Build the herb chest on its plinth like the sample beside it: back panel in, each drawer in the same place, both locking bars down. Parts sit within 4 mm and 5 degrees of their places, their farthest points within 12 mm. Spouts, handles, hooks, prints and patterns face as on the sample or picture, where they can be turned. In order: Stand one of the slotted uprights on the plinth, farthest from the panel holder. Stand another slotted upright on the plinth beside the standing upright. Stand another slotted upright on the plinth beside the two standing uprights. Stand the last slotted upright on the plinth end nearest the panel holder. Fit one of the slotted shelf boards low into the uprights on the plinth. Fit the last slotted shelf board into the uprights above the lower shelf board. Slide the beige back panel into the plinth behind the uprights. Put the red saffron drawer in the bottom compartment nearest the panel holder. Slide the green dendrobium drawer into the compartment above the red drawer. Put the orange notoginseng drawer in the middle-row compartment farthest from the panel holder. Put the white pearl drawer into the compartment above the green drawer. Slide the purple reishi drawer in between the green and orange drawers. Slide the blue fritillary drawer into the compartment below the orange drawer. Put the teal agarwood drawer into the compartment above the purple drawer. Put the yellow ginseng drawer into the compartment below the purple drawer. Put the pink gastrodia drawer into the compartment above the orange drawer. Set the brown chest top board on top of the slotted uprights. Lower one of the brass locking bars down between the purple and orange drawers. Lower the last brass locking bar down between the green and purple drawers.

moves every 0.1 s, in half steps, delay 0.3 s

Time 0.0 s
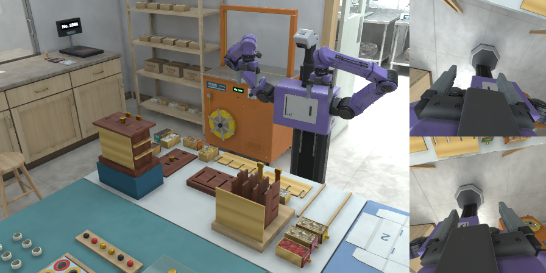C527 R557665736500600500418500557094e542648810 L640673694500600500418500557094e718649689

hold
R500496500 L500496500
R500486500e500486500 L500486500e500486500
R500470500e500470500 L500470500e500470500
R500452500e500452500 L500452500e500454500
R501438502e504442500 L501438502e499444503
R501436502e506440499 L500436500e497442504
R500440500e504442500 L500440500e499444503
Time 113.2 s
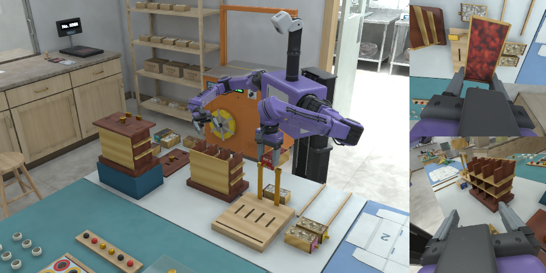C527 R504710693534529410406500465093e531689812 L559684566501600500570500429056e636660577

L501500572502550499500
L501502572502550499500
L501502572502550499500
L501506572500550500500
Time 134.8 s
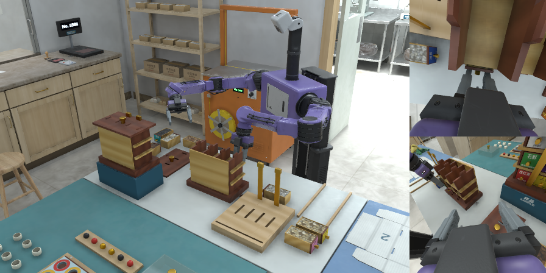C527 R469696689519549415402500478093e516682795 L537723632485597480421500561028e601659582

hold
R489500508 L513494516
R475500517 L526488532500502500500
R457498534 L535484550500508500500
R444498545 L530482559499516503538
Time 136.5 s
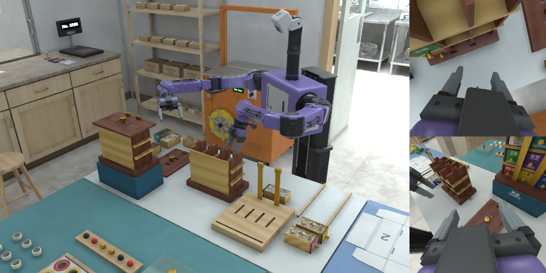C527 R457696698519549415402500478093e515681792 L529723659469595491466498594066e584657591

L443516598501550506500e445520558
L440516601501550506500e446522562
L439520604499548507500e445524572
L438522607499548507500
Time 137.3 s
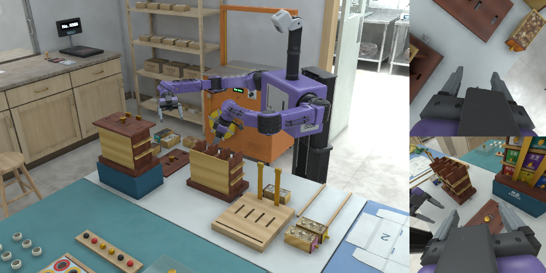C527 R457696698519549415402500478093e515680792 L509729692463592510522498597066e565663611

L448512595501538506500
L461508572500530504500
L477504542
L489502517501508502500
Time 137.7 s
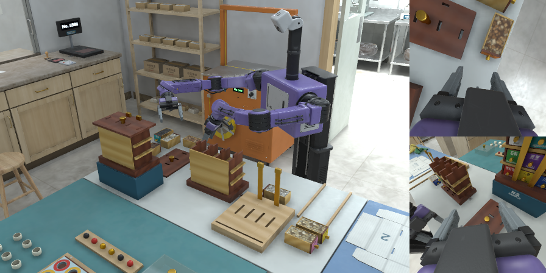C527 R457696698519549415402500478093e515681792 L499732711465592520549499587066e558667627

hold
L499500498
hold
hold
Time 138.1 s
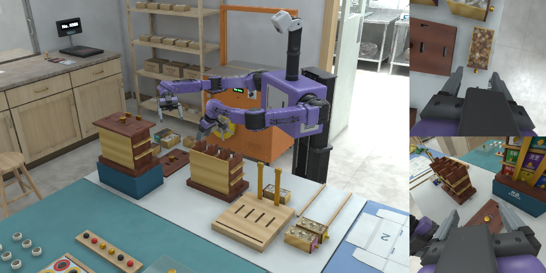C527 R457696698519549415402500478093e515681792 L494734720467591525560500580066e555670636

hold
L496512502
L493526504
L489546508
L485556510
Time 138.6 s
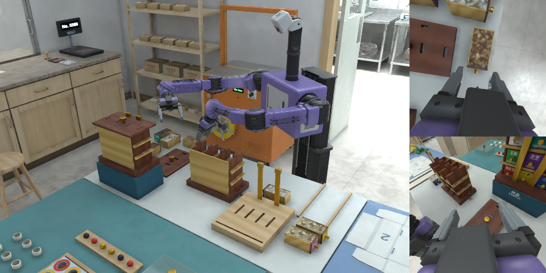C527 R457696698519549415402500478093e515681792 L493734720466591525560500580066e555671636

L488552511
L489542508
L494524505
hold
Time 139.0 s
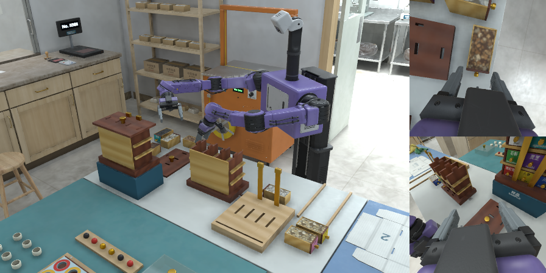C527 R457696698519549415402500478093e515681792 L492740721467591525560500580066e555674638

hold
L502500499501500502460
L502500499501500502460
L501500497500500500460
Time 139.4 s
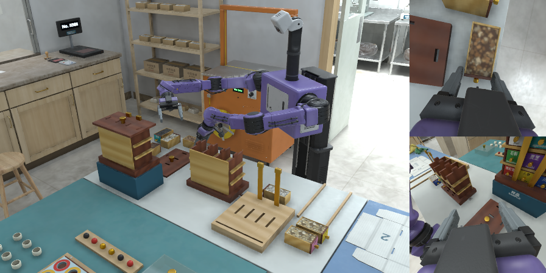C527 R457696698519549415402500478093e515681792 L490745722466591525560500580066e555677641

L499500498500500500490
L499496498500500500490
L500482500500500500490
L500466500
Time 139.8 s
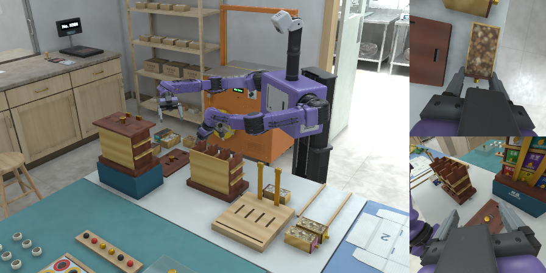C527 R457696698519549415402500478093e515681792 L490745722466590526560500580056e555677640

L500452500
L500450500
L500462500
hold
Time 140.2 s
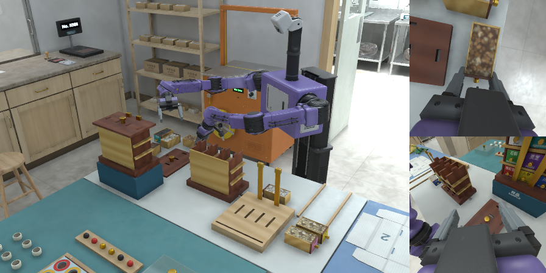C527 R456696698519549415402500478093e515681792 L490743722466591525560500580056e555676640

hold
hold
hold
L502496499501494502500
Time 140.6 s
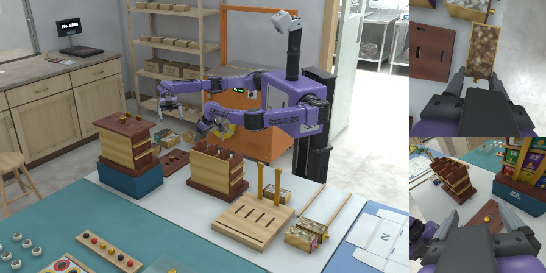C527 R457696698519549415402500478093e515681792 L490737722466591525560500580056e555672639

L501494497501484502500
L503490489500472500500
L507488483500462500500
L512486476500456500500e500484496
L518486470500452500500e501484488
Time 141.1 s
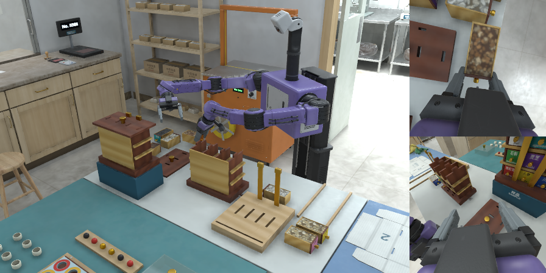C527 R457696698519549415402500478093e515681792 L490736722465590524558500582056e555672639

L524488463500450500500e502484483
L528490458500450500500
L531490452500452500500
L534490448500452500500
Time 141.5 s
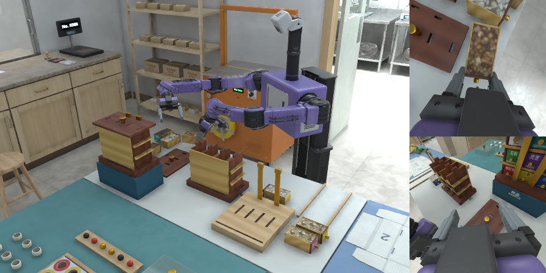C527 R457696698519549415402500478093e515681792 L492734719461591515537500593056e555669639

L535488446500452500500
L538486444500450500500
L542484442500450500500
L545482438499452498500
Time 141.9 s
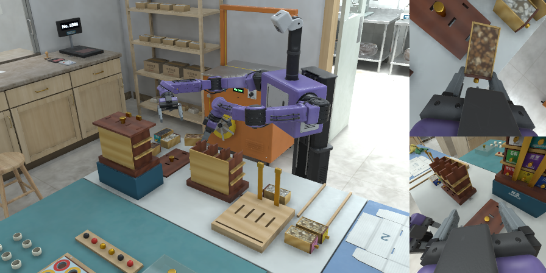C527 R457696698519549415402500478093e515681792 L497733711458591504509500600056e556666635

L545482436499452498500
L546482433499452498500e512482467
L547482430498450501500
L549480429498450501500
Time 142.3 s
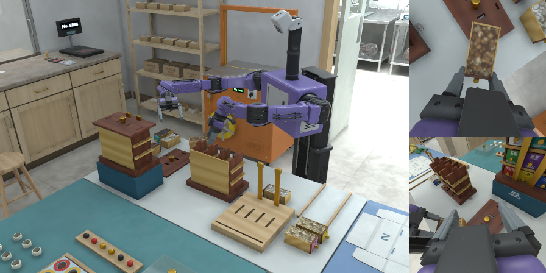C527 R457696698519549415402500478093e515681792 L504730702458590492480500598056e557661630

L553480428497450499500
L553480429499452498500
L555480428499452498500
L552480430500454500500
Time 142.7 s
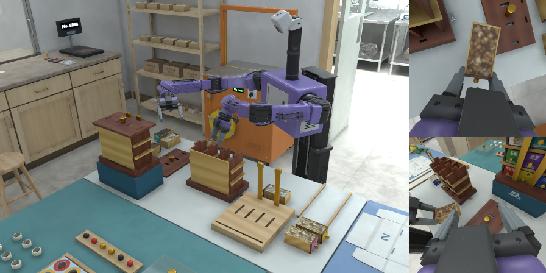C527 R457696698519549415402500478093e515681792 L511727690462590480453500588056e559658624

L544484441499460498500
L533488456499470498500
L521492476499482498500
L510496488
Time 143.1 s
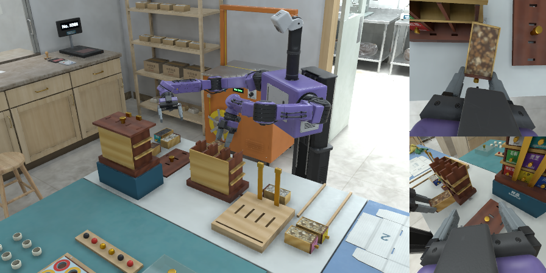C527 R457696698519549415402500478093e515681792 L520724678469591470430500572056e563654617

hold
hold
hold
hold
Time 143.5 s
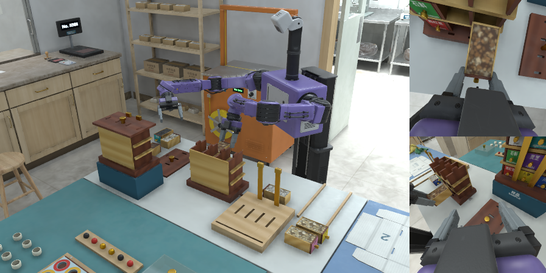C527 R457696698519549415402500478093e515681792 L525722672474591466421500561056e565653614

hold
L494502492498500501500
L487504484
L484504477
L484502477
L484500479
L485498481e507504487
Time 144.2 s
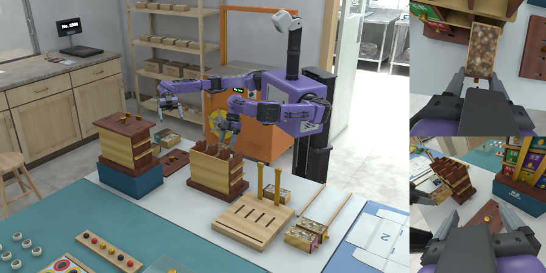C527 R457696698519549415402500478093e515681792 L523723671474590466421501561056e565653613

Le504506491
hold
L499500498
hold
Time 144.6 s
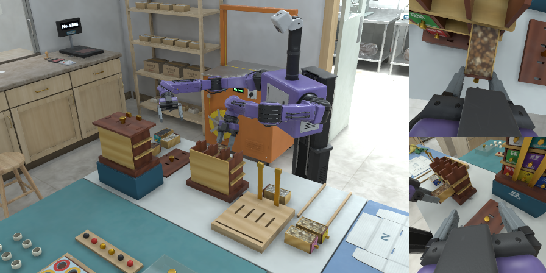C527 R457696698519549415402500478093e515681792 L521723667474590466421501561056e566653611

hold
L490498485
L477498469
L457498443
L447500428
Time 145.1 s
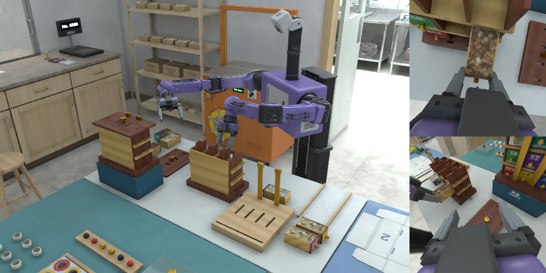C527 R457696698519549415402500478093e515681792 L520723667474590466421501561056e567654610

L448500430
L458502445
L475500470
L488500486498500501510
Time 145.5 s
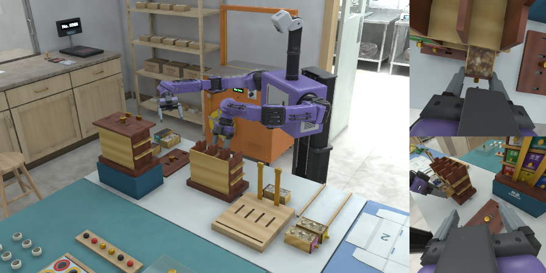C527 R457696698519549415402500478093e515681792 L513723658475591466421501561056e569654607

hold
hold
hold
L503500501
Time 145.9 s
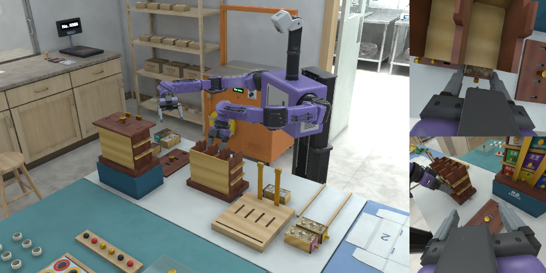C527 R457696698519549415402500478093e515681792 L509723652474590466421501561066e571654605

L510500511
L519500524
L526500534
L527498535
L519498524
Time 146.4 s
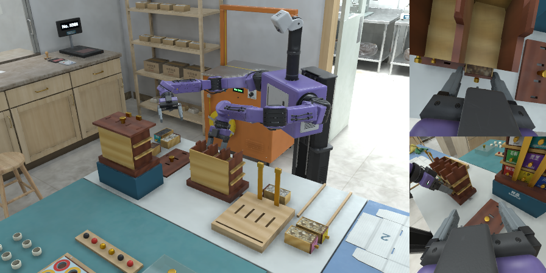C527 R457696698519549415402500478093e515681792 L510723653474590465421501561066e571654605

hold
L502500504
hold
L500500500500500500462
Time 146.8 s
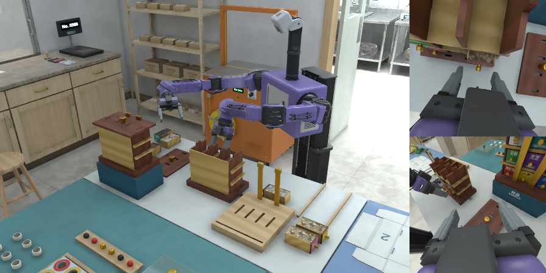C527 R457696698519549415402500478093e515681792 L514723658474590465421501561066e569653607

hold
hold
hold
hold
hold
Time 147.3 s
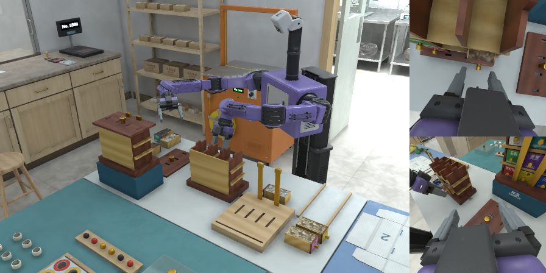C527 R457696698519549415402500478093e515681792 L514723658474590465421501561037e569653607

L495500496
L491500487
L484500477e507510487
L476500467503500501500
L474500466
L475500470
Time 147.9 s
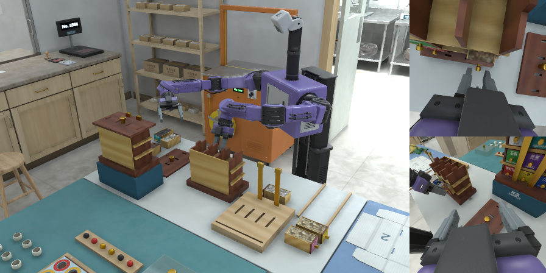C527 R457696698519549415402500478093e515681792 L513723658474590465421501561028e569653607

L484500479
hold
hold
hold
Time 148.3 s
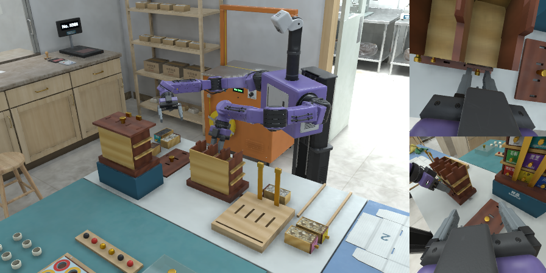C527 R457696698519549415402500478093e515681792 L509723652474591466421500561028e571655604

R500506509504504500500 L512494514
R499514521508512498469 L524486528
R498528539514520497500 L544472540499502498500
R498538557521530496500 L558456538501506497540
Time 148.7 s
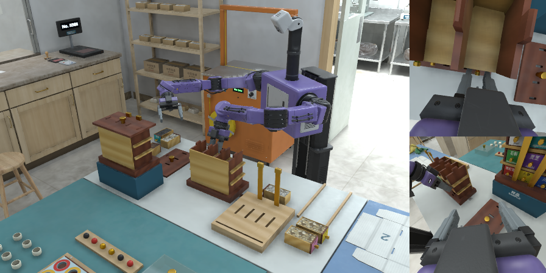C527 R457696698519549415402500478093e515681792 L508723651474590466421500561028e571655604

R499548568524534494500e535490563 L567436508501510497540
R500552574529536494500e539490563 L570422470503514496540
R504556577528536492500e539490558 L566414436502518495540
R503558580529538494500 L563416418501518493540
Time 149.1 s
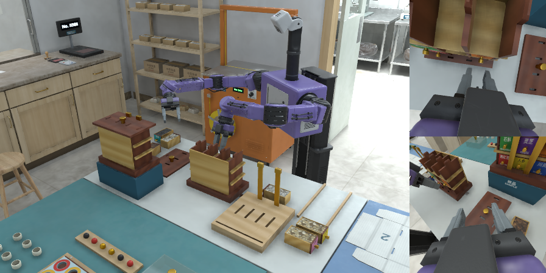C527 R456701705510556418401503490062e517680798 L515718657474591467422500563028e571652605

R503562584529538494500 L553420407501520493525
R503562589529538494500 L545426400501520493500
R504562590529536494500 L533434390503520492500e617500439
R505560588529536494500 L527440382501518493500e613510448
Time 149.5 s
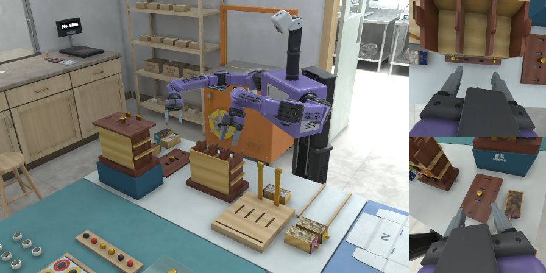C527 R456710718495568427401507513062e524678808 L526704647473592471429501570083e584645595

R503560584529536494500 L520440379502518495500
R503560584529538494500 L519440380503518496500
R502558582528538492500 L517436381504520498500
R505554579526536493500 L516436383504520498500
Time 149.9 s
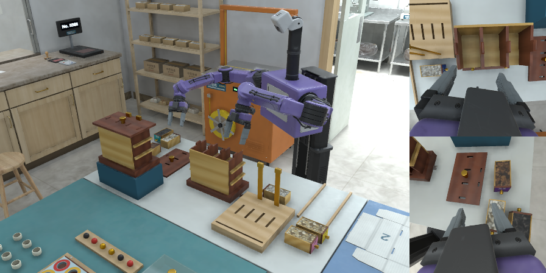C527 R457721733483579442407506535062e531675816 L532693629473593475438503578094e603644584

R505544565522528495500 L514436384504520498500
R503532550517522498500 L513440390504518498500
R501518529510512497500 L509448410504516498500
L507462431504512498500
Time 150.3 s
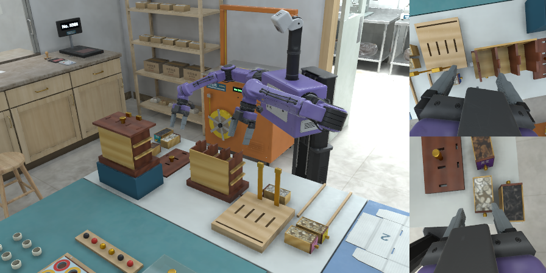C527 R458730746475588459417502555062e536673820 L535682610471594480447502585094e620647579

L505478461
R500502500 L501490481
hold
hold
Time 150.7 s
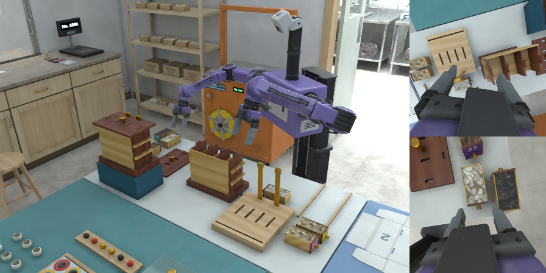C527 R458733751474590466421500561062e538673822 L536674595471595486455500589094e628648579

hold
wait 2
R498512496
R495526491
R493544486
